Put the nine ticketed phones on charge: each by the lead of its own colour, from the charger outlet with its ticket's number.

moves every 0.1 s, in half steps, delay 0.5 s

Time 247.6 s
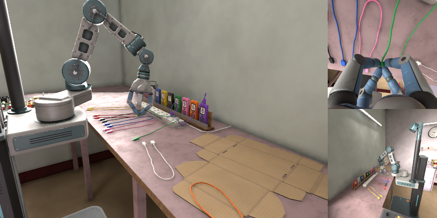C517 R466576500486598483508484402008t500481655i519500656m500508652r491500652e421465502

R502514578526512470500
R501514580526510470500
R501514580526510468500e480508519
R504514578524512468500e484516526
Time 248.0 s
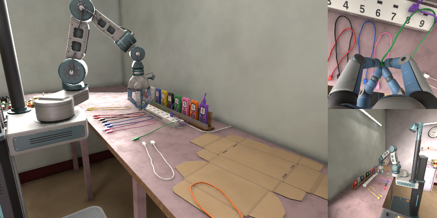C517 R466574517505600504499504400008t500481655i519500656m500508652r491500652e409463501

R502514576522510469500e493518531
R503514572521510471500
R504510556515508477500
R502506536509504484500
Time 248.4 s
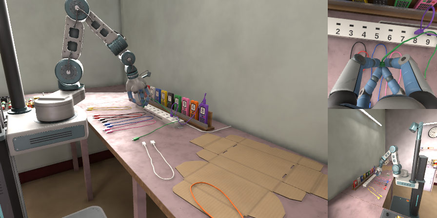C517 R467576534527594522494524403008t500481655i519500656m500508652r491500652e404463502

R501504517505502491500t500525485i461500470m500471476r530500475
Rt500520489i467499477m500477483r524500482
R500500500t500515492i474499484m500484489r517500488
Rt500511495i480499489m500490494r511500493
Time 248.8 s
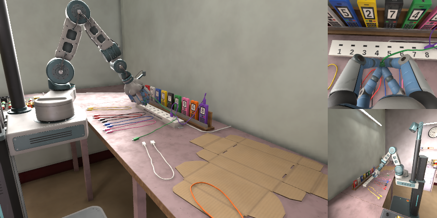C517 R468579551548581533493541409008t500481655i519500656m500508652r491500652e402466508

R502500501t500512494i478499487m500488492r513500492
R509504505t500514494i477499487m500486491r514500491
R517508512t500515493i476499486r515500490
R530514519i476499486
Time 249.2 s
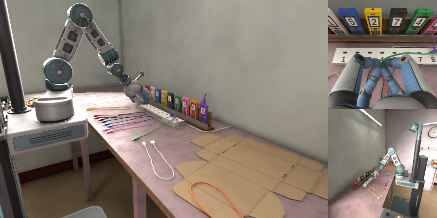C517 R469579556554576536495546411008t500480655i519500656m500508652r491500652e402468512

R541518525
R541520525502500501500
R533520521
R519518512t500519490i471499482m500480486r520500486
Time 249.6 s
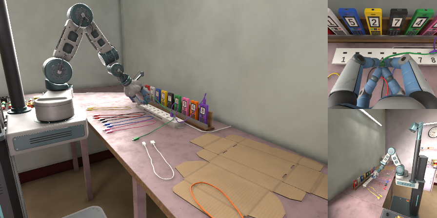C517 R469580556554576536495546411010t500479656i519500656m500509652r490500653e402469512

R507518504t500515492i477499486m500485490r515500490
R502516501i477499486
R500516500t500515493i477499486m500486491
R498516499t500518491i471499482m500481487r520500486
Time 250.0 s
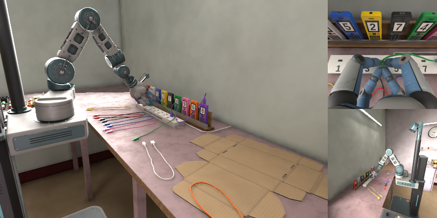C517 R477583561554576536494546411010t500479656i519500656m500509652r491500652e410472517

R496516499t500522488i466499477m500476482r525500481
R497516497t500525485i462499472m500472477r529500477
Rt500528482i459499467m500468472r533500472
Rt500531479i455499461m500465467r536500466
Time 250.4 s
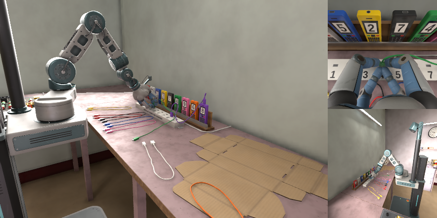C517 R480587563554576536495546412010t500480656i520500656m500509652r491500652e414475519

Rt500532478i454499459m500464465r537500464
R496514499i454499459
R494520498i454499459
R494526498
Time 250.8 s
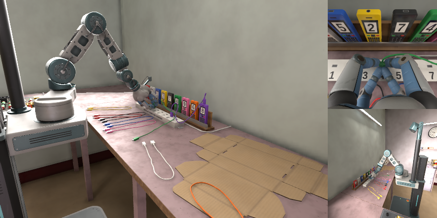C517 R480587563555575537495547412009t500480655i519500655m500508652r491500652e415476519

hold
R496524499
R498518499
hold
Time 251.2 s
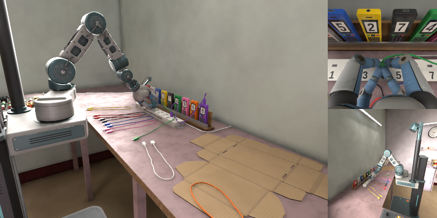C517 R480587563555575537495547412008t500480655i519500655m500508652r491500652e415476519

hold
R496518499
hold
hold
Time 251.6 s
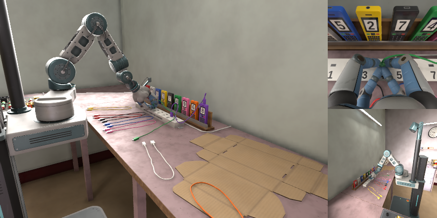C517 R480589563555575537495547412008t500481655i519500655m500508651r492500652e415477520

R496524499
R496528499
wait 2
R498520499
R499510498
R499502498
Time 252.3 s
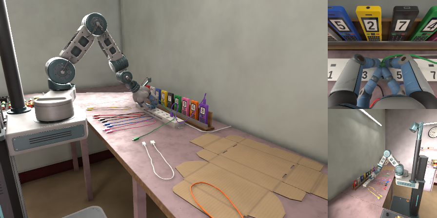C517 R480589563556574537495548412008t500481655i519500655m500508651r492500652e415477520

R499496498
R499494498
hold
hold
R499500498t500525484i463500472m500471475r530500475
